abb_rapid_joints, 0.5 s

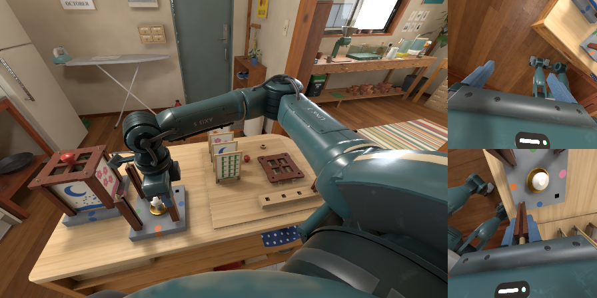R joints 91 30 -93 112 -90 88 15, 390 -75 149, -1 -1 -100, 92 -39 0, 20. L joints -5 116 23 109 120 -97 27, 352 385 342, 0 0 -100, 0 -100 0, 110. Torso joints 391. Base. Head -35 40. Camera 99 -49 529, 63 -44 -64, -57 -82 0
T_ROB_R: MoveAbsJ [91.2,29.9,-93.0,111.8,-89.7,88.2,15.0], vmax, fine, tool0;
T_ROB_R: g_MoveTo 19.8;
T_ROB_L: MoveAbsJ [-4.6,115.7,22.8,109.2,120.1,-96.7,27.3], vmax, fine, tool0;
T_ROB_L: g_MoveTo 110.0;
Set_torso [390.9];
Set_base [0.0,0.0,0.0];
Set_head [-34.9,39.9];

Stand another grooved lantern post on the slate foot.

T_ROB_R: MoveAbsJ [90.0,29.9,-93.9,111.8,-91.3,87.1,15.0], vmax, fine, tool0;
T_ROB_R: g_MoveTo 13.8;
Set_base [-0.2,-0.2,0.0];
